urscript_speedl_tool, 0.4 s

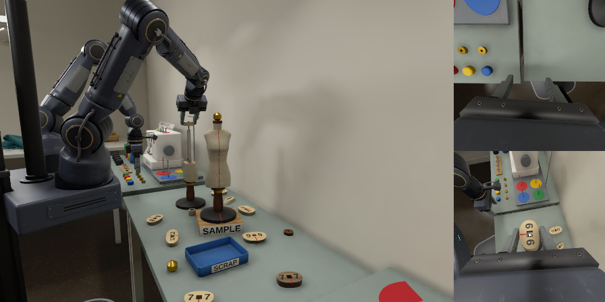R -159 69 1125, -24 77 60, 93 0 37, 43. L -420 296 1237, 0 100 0, 39 0 -92, 67. Base. Camera 429, 0 17 99, 100 0 0

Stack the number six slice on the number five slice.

speedl(in_tool([-0.071, -0.003, 0.084, 0.00, 0.00, 0.00]), a=5) # right
rq_move(163) # right
speedl(in_tool([0.000, 0.000, 0.000, 0.00, 0.00, 0.00]), a=5) # left
rq_move(99) # left
set_base([0.000, 0.000, 0.000])
